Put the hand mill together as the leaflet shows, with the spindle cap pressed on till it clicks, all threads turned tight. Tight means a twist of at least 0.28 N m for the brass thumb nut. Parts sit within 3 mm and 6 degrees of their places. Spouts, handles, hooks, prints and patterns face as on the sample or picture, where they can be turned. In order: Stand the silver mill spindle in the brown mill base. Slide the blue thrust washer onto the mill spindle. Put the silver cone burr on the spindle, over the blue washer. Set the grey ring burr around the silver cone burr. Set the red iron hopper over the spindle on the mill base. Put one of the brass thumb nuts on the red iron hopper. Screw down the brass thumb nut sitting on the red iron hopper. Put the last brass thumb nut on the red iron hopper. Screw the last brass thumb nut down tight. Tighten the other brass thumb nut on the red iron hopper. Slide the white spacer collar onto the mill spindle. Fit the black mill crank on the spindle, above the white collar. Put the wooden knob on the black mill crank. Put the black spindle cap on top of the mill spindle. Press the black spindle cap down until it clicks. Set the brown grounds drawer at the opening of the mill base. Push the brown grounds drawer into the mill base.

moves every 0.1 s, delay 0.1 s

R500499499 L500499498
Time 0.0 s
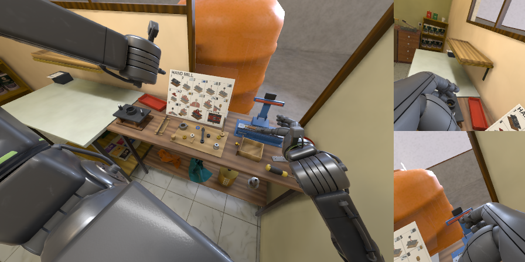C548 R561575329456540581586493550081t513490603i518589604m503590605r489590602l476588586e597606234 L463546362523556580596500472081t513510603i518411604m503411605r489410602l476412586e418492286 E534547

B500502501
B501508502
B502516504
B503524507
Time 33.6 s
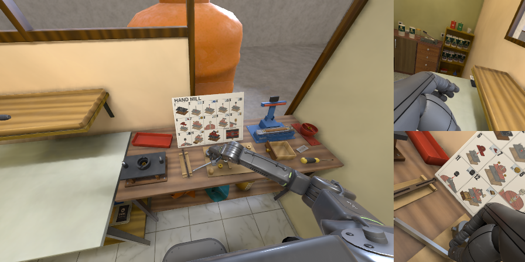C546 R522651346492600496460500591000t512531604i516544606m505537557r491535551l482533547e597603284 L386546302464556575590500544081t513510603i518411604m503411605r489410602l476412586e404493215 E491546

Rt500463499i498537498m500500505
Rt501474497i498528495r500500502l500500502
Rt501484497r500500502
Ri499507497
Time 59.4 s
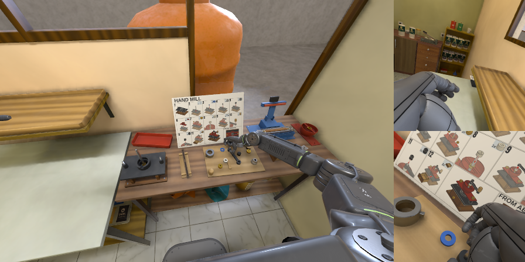C546 R547657368469594486460500592027t513512590i513566592m505537562r491534555l482533550e603590291 L386546302464556575590500544081t513510603i518411604m503411605r489410602l476412586e404493215 E491546

hold
R498501500
R495503502
R490506506
R486510509
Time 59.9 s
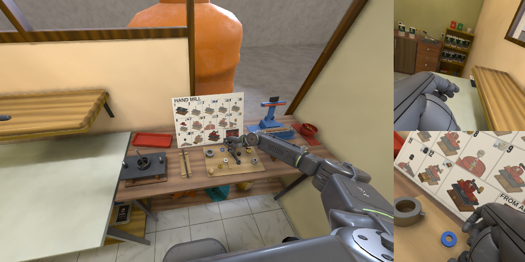C546 R546658368469594486460501592027t513512590i513566592m505537562r491534555l482533550e601591292 L386546302464556575590500544081t513510603i518411604m503411605r489410602l476412586e404493215 E491546

R485514510
R487517508
R491516505
R496513502501500500500
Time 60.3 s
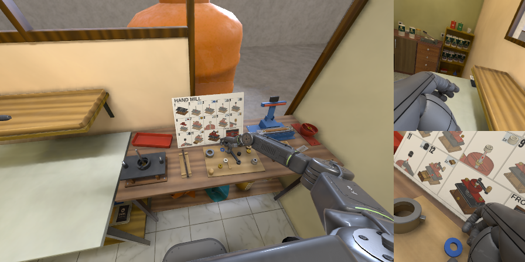C546 R542662371469594486460501592027t513512590i513566592m505537562r491534555l482533550e597593294 L386546302464556575590500544081t513510603i518411604m503411605r489410602l476412586e404493214 E491546

R499508500
hold
hold
R500500499
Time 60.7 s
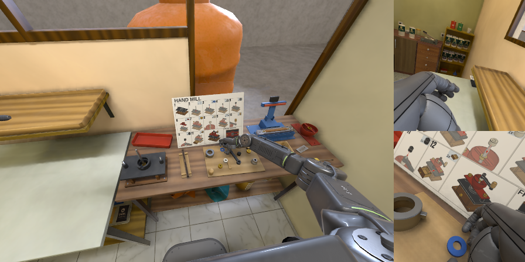C546 R541665372469594487460500592027t513512590i513566592m505537562r491534555l482533550e594595294 L386546302464556575590500544081t513510603i518411604m503411605r489410602l476412586e404493214 E491546

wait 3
R500500499
R500501499
R500502499
R500503499
R500503499
R500499499
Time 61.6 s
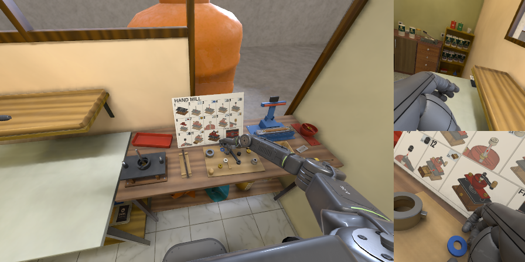C546 R541665372469594487460500592027t514512590i513566591m505537562r491534555l482533550e594595295 L386546302464556575590500544081t513510603i518411604m503411605r489410602l476412586e404493215 E491546

Rt501500500
hold
Rt500500501
Rt499500500
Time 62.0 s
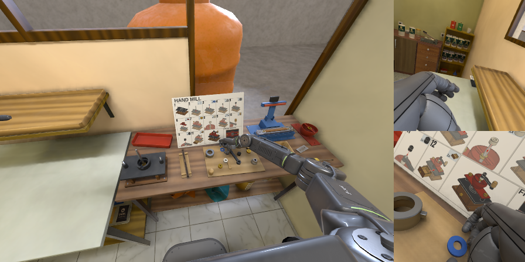C546 R541665372469594487460500592027t514512590i513566591m505537562r491534555l482533550e594595294 L386546302464556575590500544081t513510603i518411604m503411605r489410602l476412586e404493215 E491546

Rt499500500
Rt500505500i501495500
Rt500504500
hold
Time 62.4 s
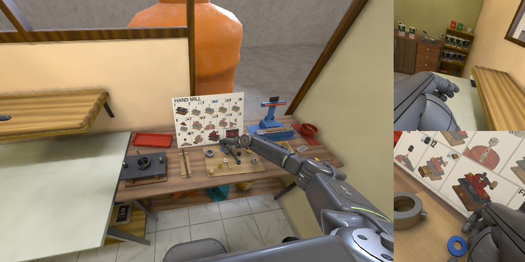C546 R541665372469594487460500592024t513514591i514564592m505537562r491534555l482533550e594595294 L386546302464556575590500544081t513510603i518411604m503411605r489410602l476412586e404493215 E491546

Rt500502500i500495500
Ri500495500
Ri500495500
Rt501503500i501495500
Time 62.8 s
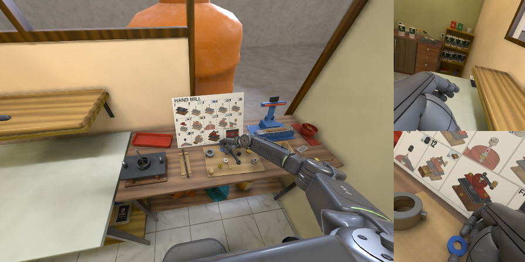C546 R541665372469594487460500592017t514517591i514557592m505537562r491534555l482533550e594595294 L386546302464556575590500544081t513510603i518411604m503411605r489410602l476412586e404493214 E491546

Rt501504500i501495500
Rt501504500i501495500
Rt500501500i500499500
Rt499502499i500497498m500500499r500500499
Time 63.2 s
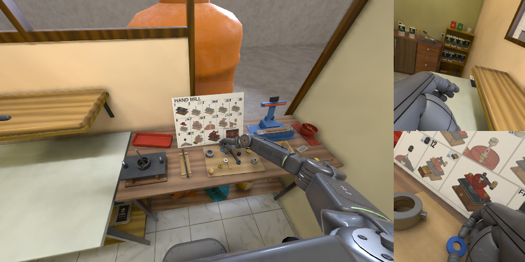C546 R541665372469594487460500592013t515520591i515554592m505537562r491534555l482533550e594595294 L386546302464556575590500544081t513510603i518411604m503411605r489410602l476412586e404493215 E491546

Rt499504498i500496497m500500497r500500497l501500498
hold
Rt500504499i501494498m500500497
Rm500500497r500500498l501500498
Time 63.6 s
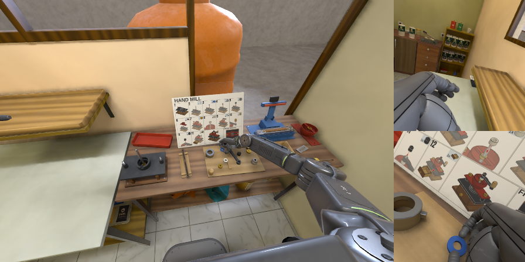C546 R541665372469594487460500592012t514521591i514555592m505537559r491534553l482533548e594595294 L386546302464556575590500544081t513510603i518411604m503411605r489410602l476412586e404493215 E491546

Rr500500498
hold
Rm500500497r500500498l500500498
hold
R500497499
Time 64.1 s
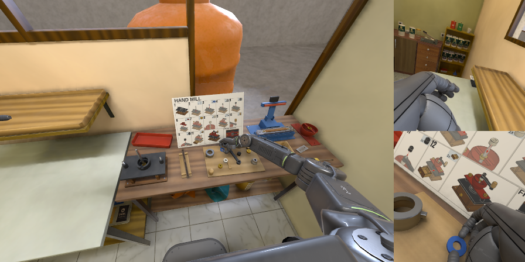C546 R541665372469594487460500592012t515521591i514555592m505537555r492533550l482533545e594595295 L386546302464556575590500544081t513510603i518411604m503411605r489410602l476412586e404493215 E491546

R499490499
R490481496500499500500
R476472492500497500500t499503498i501495498r500501499l500501500
R460468487500494500500t499502498i501496498m500500501
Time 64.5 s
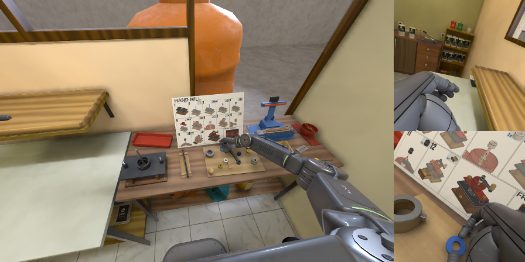C546 R541663371469594487460500592012t515521591i515554592m505537554r492533550l482533545e595594294 L386546302464556575590500544081t513510603i518411604m503411605r489410602l476412586e404493214 E491546

R447468484500493500500m500500502r500501500
R439469482500492501500i501495498
R435470481500491501500
R434470480500491500500t499503499i501494498m500500499r500501500l500501500
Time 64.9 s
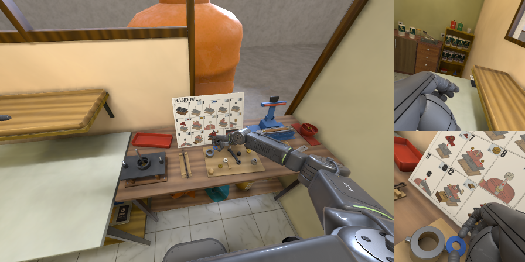C546 R525653367470594484453500588012t514521591i515555592m505537556r492534549l482534545e593592297 L386546302464556575590500544081t513510603i518411604m503411605r489410602l476412586e404493215 E491546

R434470480500490500500t499503498r500501499e475497518
R434470480500491500500l500501499e472497519
R434470480500491500500m500501499e468496520
R434471480500491500500
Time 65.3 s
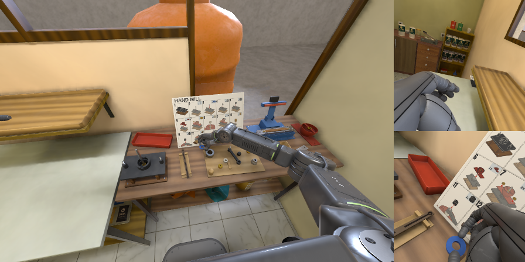C546 R504644361472594481445500583012t514521591i515555592m505537555r492535549l482535544e585591303 L386546301464556575590500544081t513510603i518411604m503411605r489410602l476412586e404493215 E491546

R434470480500490500500
R434470480500490501500t500502498
R434470479500491501500t499501499i500496498m500500501l500500501
R435470480500491501500m500499502r500500501l500499501
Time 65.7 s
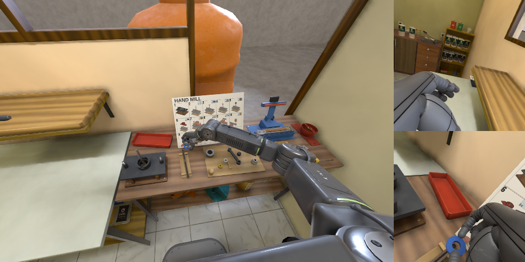C546 R486636356474594479437500578012t514521591i515555593m505538554r492535549l482535544e576591307 L386546301464556575590500544081t513510603i518411604m503411605r489410602l476412586e404493214 E491546

R435471479500491500500i500495498
R435470480500491500500t500501499r500499502l501499501e447487514
R435471480500491500500e445484512
R436471480500491500500
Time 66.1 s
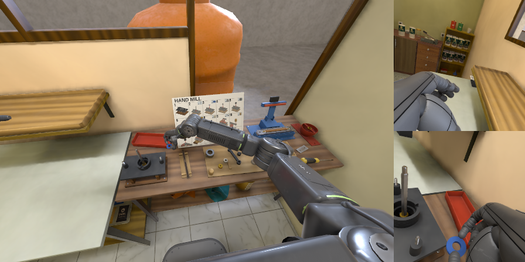C546 R466627350476594476430500572012t514521591i514554592m505537556r492535550l482534545e561589312 L386546301464556575590500544081t513510603i518411604m503411605r489410602l476412586e404493214 E491546

R438472481500491501500
R447475483501492501500
R459480487
R474487490501497500500
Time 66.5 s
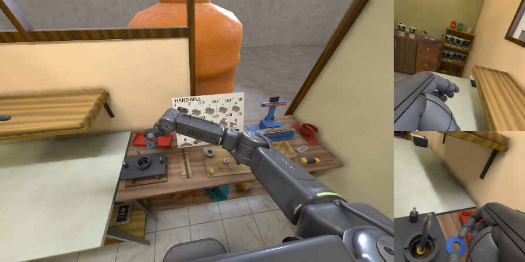C546 R447619344478594474424500564012t514521591i514554592m505537556r492534551l482534546e545583314 L386546301464556575590500544081t513510603i518411604m503411605r489410602l476412586e404493214 E491546

hold
R495496497500499500500
hold
hold
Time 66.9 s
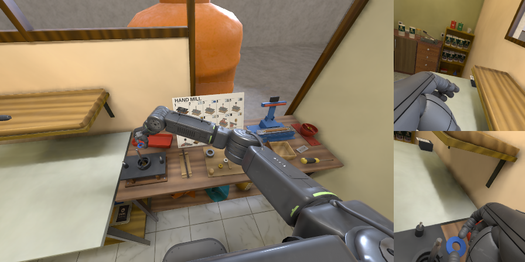C546 R440616342479594474422500562012t514521591i514554592m505537556r492534551l482534546e538581314 L386546301464556575590500544081t513510603i518411604m503411605r489410602l476412586e404493214 E491546

hold
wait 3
R503500500
hold
hold
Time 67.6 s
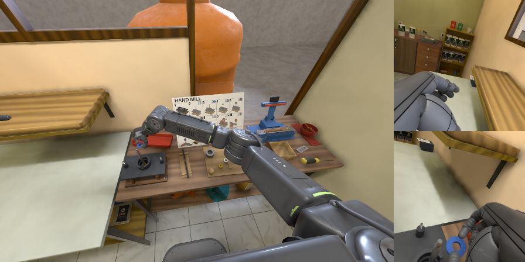C546 R440615342479594473422500562012t514521591i514554592m505537556r492534551l482534546e538581314 L386546301464556575590500544081t513510603i518411604m503411605r489410602l476412586e404493214 E491546

R502499499
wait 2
R500499497499500500500
R498500495498500500500
R494500491496500500500
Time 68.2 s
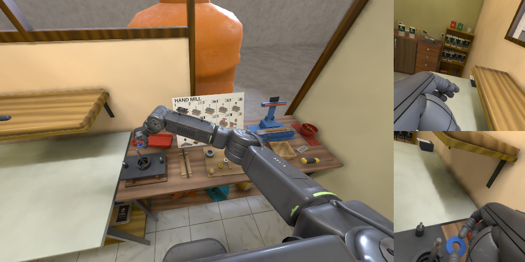C546 R440616342479594473422501562012t514521591i514554592m505537556r492534551l482534546e538581314 L386546301464556575590500544081t513510603i518411604m503411605r489410602l476412586e404493214 E491546

R491501488494500500500
R491501487494500500500
R493500489495500500500
R496499493
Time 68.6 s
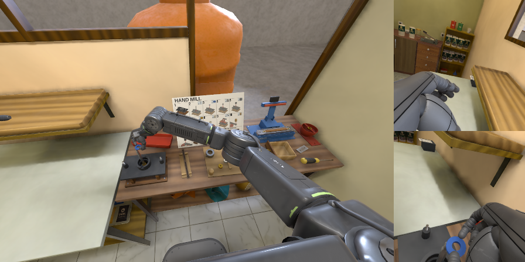C546 R438616339479593468422504562012t514521591i514554592m505537556r492534551l482534546e536582313 L386546301464556575590500544081t513510603i518411604m503411605r489410602l476412586e404493214 E491546

hold
R500499498
hold
hold
R501500499
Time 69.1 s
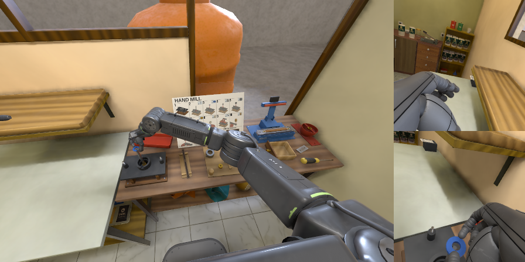C546 R436616337479592466422505562012t514521591i514554592m505537556r492534551l482534546e535582313 L386546301464556575590500544081t513510603i518411604m503411605r489410602l476412586e404493214 E491546

R501501499e500496502
R501503499e501493503
R501504499e501493503
R501506499e499495502
R501506499
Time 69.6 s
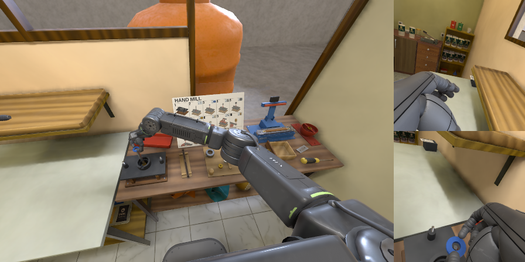C546 R436617337480592466422505562012t514521591i514554592m505537556r492534551l482534546e535580313 L386546301464556575590500544081t513510603i518411604m503411605r489410602l476412586e404493214 E491546

R501506499
R502506499
R502507499
R502507499
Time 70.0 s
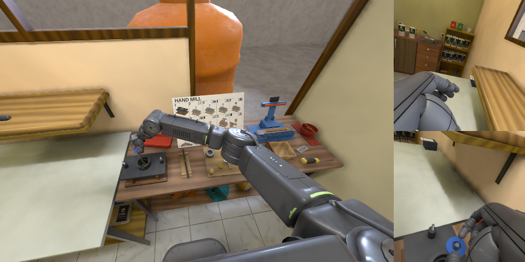C546 R436619337480592466422505562012t514521591i514554592m505537556r492534551l482534546e535580313 L386546301464556575590500544081t513510603i518411604m503411605r489410602l476412586e404493214 E491546

R501506499
R501503499
hold
hold
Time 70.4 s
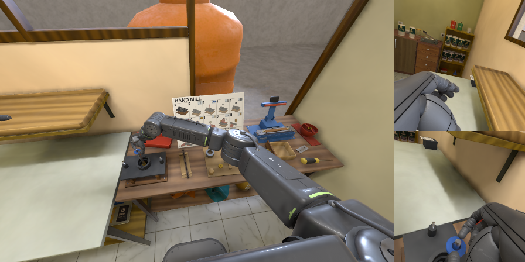C546 R436621337479592466422505562012t514521591i514554592m505537556r492534551l482534546e535581313 L386546301464556575590500544081t513510603i518411604m503411605r489410602l476412586e404493214 E491546

hold
R501503499
R501508499
R501517499e498503498
R502524499e499503498
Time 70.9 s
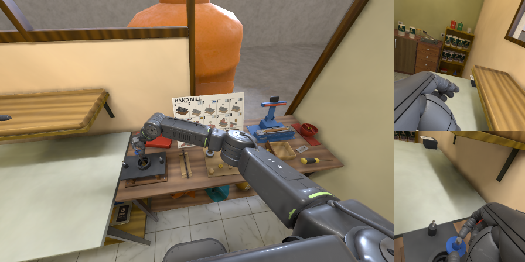C546 R436623337480592466422505562012t514521591i514554592m505537556r492534551l482534546e535582312 L386546301464556575590500544081t513510603i518411604m503411605r489410602l476412586e404493214 E491546

R502530499e497501499
R502534499e496502498
R502534499
R501533499
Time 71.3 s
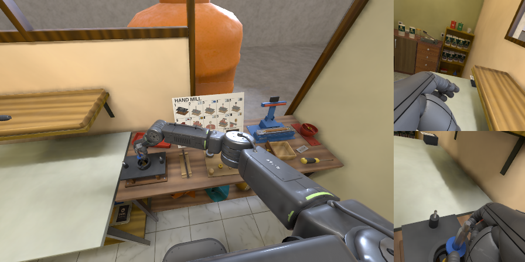C546 R436632337479592466422505562012t514521591i514554592m505537556r492534551l482534546e534582312 L386546301464556575590500544081t513510603i518411604m503411605r489410602l476412586e404493214 E491546

R501526499
R501519499
R502511499
hold
